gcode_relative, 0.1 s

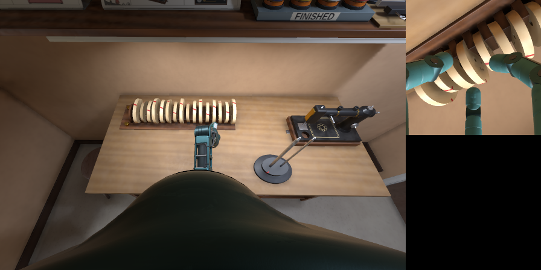R 567 -76 129, 76 -4 -64, 60 43 68, 44, tips 0 -34 153, 25 14 153, -25 14 153. Base. Head -4 60. Camera 96 -5 889, 50 -4 -86, -8 -100 0

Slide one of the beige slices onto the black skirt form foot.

G91 G1 X0.0 Y0.0 Z0.0 A0.0 B0.0 C0.0 S22.9
M100 (thumb) 0.0 9.0 -3.2
M100 (index) -12.3 -7.2 -6.2
M100 (middle) 12.3 -7.2 -6.2
